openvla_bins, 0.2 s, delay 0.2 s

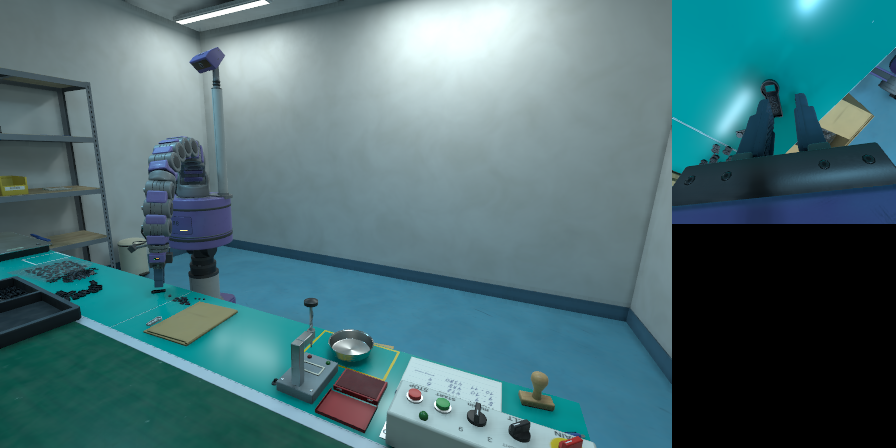R -667 220 1222, -8 98 19, -35 -20 91, 26. Base. Camera 520, 1 -98 -21

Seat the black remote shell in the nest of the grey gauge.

131 129 125 107 117 179 86 128 128 128
